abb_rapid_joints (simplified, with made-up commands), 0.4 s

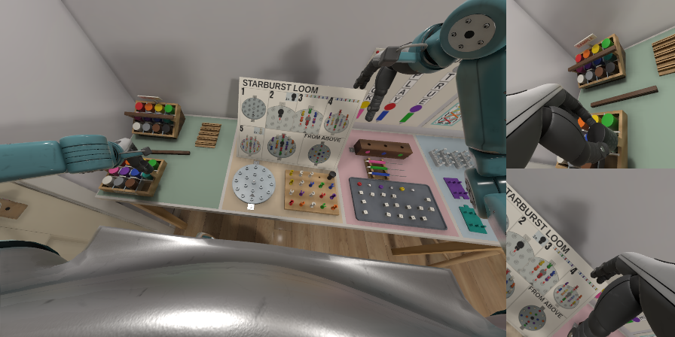R joints 60 37 -31 119 44 -110 44, 495 -222 331, 0 0 -100, 100 0 0, 96, tips 15 -12 123, 21 106 124, 4 106 125. L joints 87 86 -115 135 27 -74 105, 357 398 136, 0 -1 -100, -79 -61 0, 17, tips 15 -24 125, 16 -68 126, 7 -44 65. Torso joints 364. Base. Camera 115 7 603, 49 6 -87, 11 -99 0
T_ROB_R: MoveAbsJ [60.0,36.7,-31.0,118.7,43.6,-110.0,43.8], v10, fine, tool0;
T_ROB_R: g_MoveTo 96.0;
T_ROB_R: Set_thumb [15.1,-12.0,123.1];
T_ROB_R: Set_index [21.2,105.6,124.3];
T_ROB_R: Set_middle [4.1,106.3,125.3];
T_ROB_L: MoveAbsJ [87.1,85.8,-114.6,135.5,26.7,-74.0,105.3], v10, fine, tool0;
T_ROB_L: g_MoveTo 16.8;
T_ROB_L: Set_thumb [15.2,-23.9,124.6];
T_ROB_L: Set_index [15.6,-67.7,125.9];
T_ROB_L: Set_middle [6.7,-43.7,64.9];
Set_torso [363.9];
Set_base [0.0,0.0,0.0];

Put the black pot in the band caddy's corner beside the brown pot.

T_ROB_R: MoveAbsJ [60.0,36.7,-31.1,118.7,43.5,-110.0,43.8], v10, fine, tool0;
T_ROB_R: Set_thumb [15.0,-12.0,123.1];
T_ROB_L: MoveAbsJ [81.7,90.0,-117.7,133.5,20.3,-71.5,112.6], v150, fine, tool0;
T_ROB_L: g_MoveTo 1.8;
T_ROB_L: Set_thumb [15.9,-30.6,123.5];
T_ROB_L: Set_index [16.3,-60.8,124.5];
T_ROB_L: Set_middle [6.7,-43.7,64.8];
Set_base [0.0,0.1,0.0];
